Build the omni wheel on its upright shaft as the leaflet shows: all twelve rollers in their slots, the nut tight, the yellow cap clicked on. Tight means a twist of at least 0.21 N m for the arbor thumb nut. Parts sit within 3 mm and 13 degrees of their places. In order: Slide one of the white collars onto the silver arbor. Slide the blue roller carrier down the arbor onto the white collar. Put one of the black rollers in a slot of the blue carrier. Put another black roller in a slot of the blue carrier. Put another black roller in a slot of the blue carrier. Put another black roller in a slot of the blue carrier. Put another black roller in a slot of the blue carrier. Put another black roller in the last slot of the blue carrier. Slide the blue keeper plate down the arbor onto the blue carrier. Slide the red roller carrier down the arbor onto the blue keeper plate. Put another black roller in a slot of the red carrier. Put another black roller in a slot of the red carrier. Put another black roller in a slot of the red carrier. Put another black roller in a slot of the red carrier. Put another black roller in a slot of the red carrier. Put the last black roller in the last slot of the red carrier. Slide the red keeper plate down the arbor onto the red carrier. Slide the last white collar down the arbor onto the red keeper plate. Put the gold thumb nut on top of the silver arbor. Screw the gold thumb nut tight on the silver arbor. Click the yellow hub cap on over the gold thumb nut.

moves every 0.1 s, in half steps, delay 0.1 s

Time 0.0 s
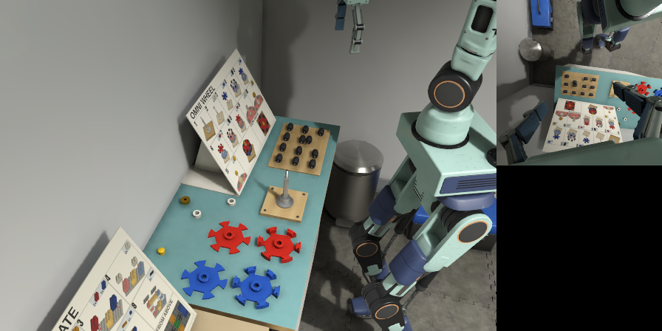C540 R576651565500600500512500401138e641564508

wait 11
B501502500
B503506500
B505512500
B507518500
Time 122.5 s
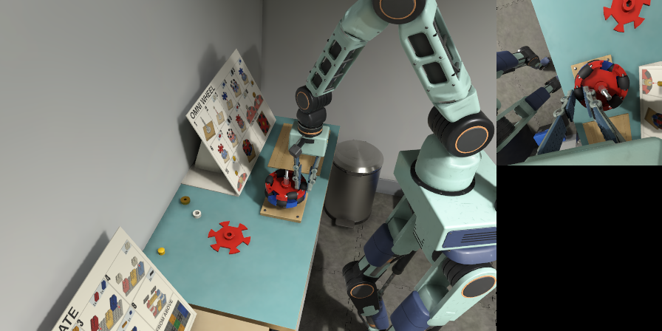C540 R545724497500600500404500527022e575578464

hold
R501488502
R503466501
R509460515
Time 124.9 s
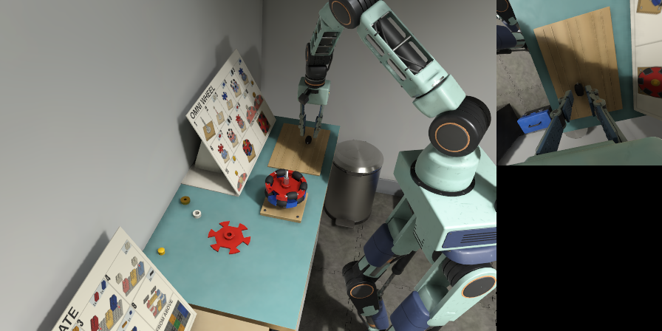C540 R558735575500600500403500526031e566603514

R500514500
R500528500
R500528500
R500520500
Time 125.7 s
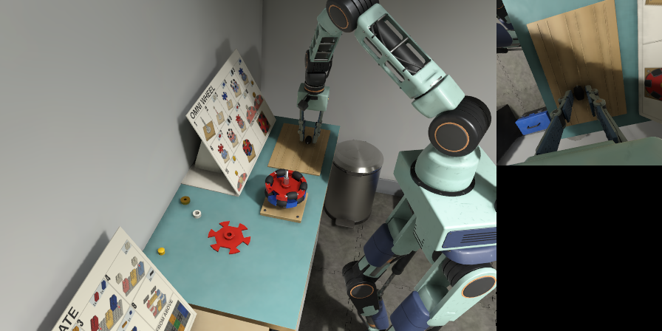C540 R558741576499600500403499526031e565607516

R500500500500500500469
hold
hold
hold
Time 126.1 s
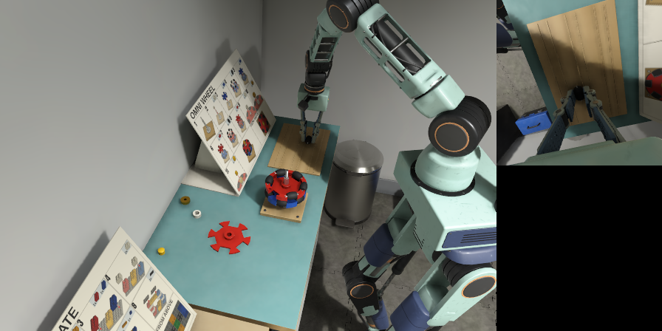C540 R558741575499600500403499526021e565607516

R499498498
R495484491
R489468481500498500500
R471462457500488500500
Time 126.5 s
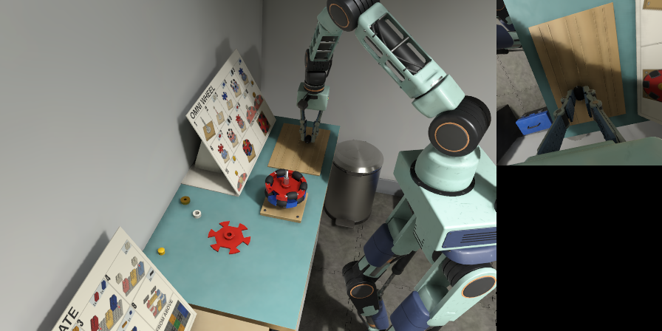C540 R558739574499600500403499525021e565605515

R457466433500480500500
R448470422502474499500
R445472418499468498500
R445474418499468498500
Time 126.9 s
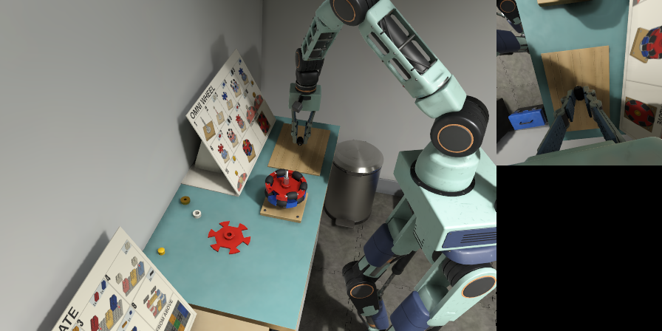C540 R548731560499600501400499509021e565597504

R445476418497468499500
R444476417498466501500
R444476417500466500500
R445476418500468500500
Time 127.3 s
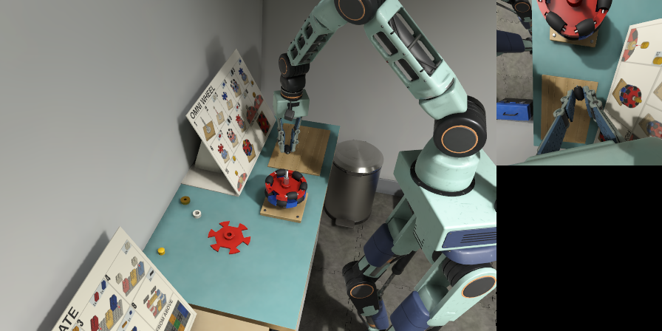C540 R536726542499600501401499484021e564591492

R444476417497468499500
R445476418497468499500
R445474418500468500500
R455476415500468500500e504488449
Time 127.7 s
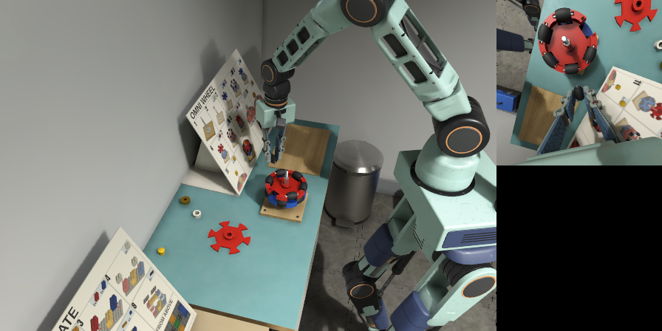C540 R523721524499600500408500460021e565587480

R466476410500468500500
R491478409498468501500
R515482409498468501500
R530496423500476500500
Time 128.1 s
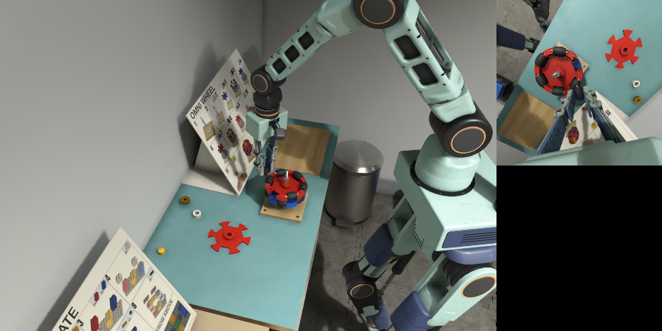C540 R519716504499600500421499439021e568583470

R534512437499484498500
R524524462499490498500
R509526485
R502516496
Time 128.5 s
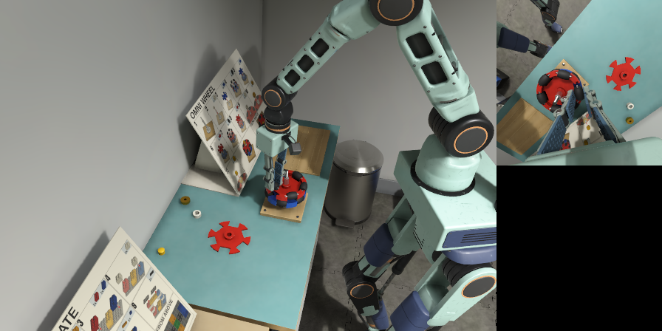C540 R524718492499600501429500430021e573580465

hold
hold
R501506502
R502514503
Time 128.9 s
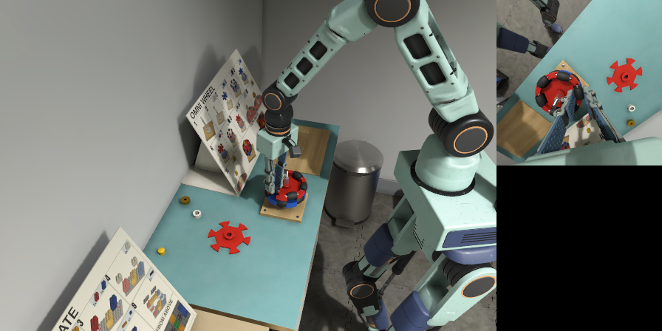C540 R524720492499600500429500430021e572581465

R499516503
R498514501
R500512500
R500510500
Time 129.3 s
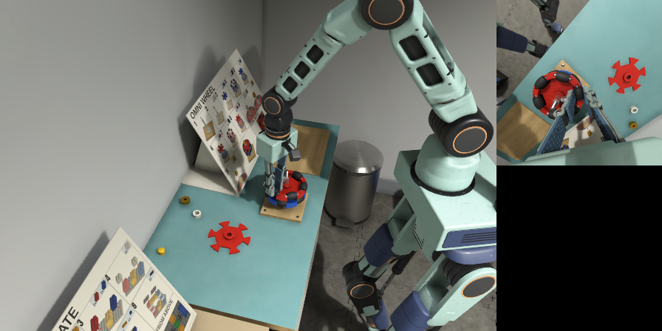C540 R524723492499600500429500430021e569582466

hold
R500500500
hold
hold
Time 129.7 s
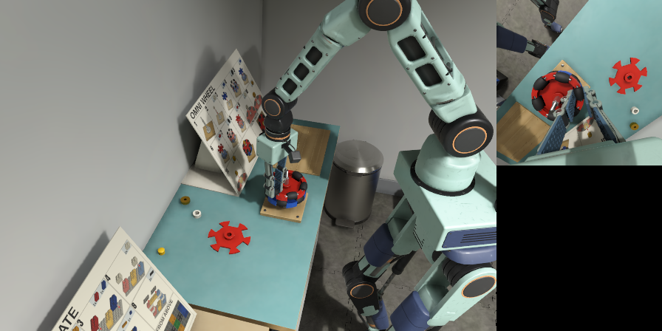C540 R524724492499600500428500430021e569583466

hold
R500500500500500500521
hold
hold
hold
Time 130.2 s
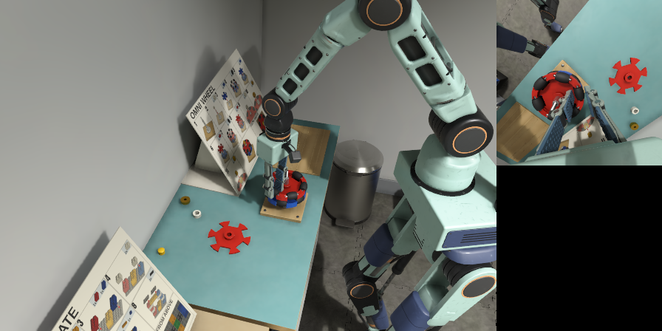C540 R524724492499600500429500430033e569583466

hold
hold
R500498500
R500482500
R496464498500498500500
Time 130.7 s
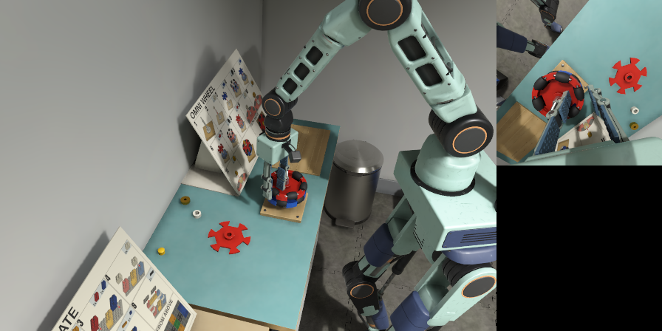C540 R525723492499600500429500430042e569583466

R481462484500488500500
R458472469500476500500
R445502461499470498500
R443532457499468498500
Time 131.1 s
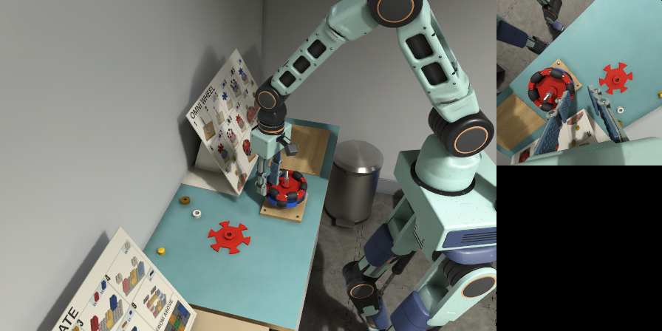C540 R518716488499600500438499422042e572580464

R442548456500466500500
R442550456501466502500
R443550457499466503500
R444548459498468501500
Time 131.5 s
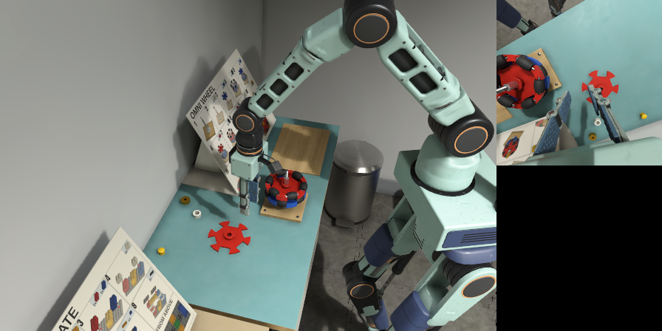C540 R506727479500600500460500409042e561589461

R447548462498470501500
R456544466501476502500
R470534478501486502500
R484522486499494503500
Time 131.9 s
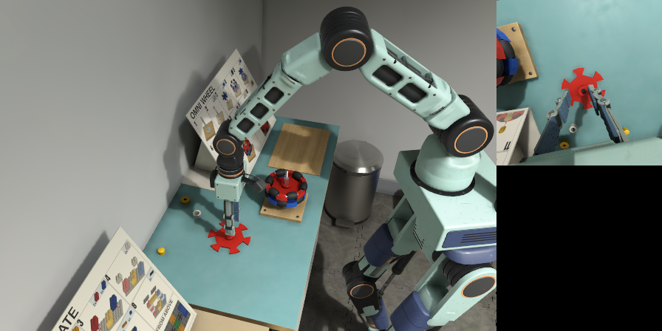C540 R495737471500600500479500402042e552600459

R493510497
hold
R500500500
hold
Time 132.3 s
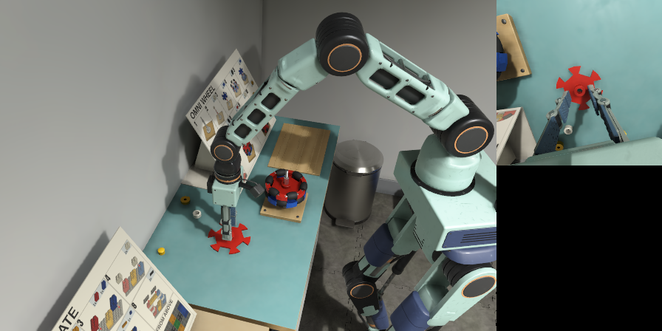C540 R493739470499600500480500402042e550603459

R500502500
R500510500
R499520498
R499520498
R498516501
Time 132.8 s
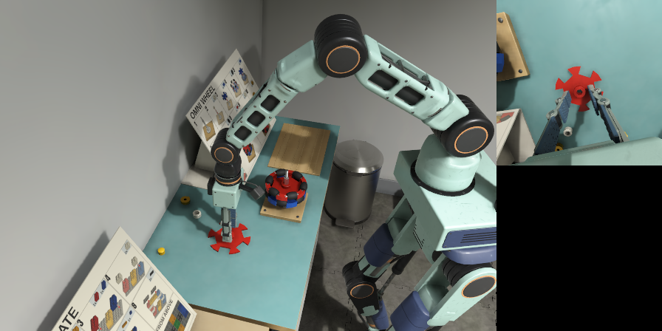C540 R493741470499600500480500402042e549604459

hold
R500502500
hold
hold
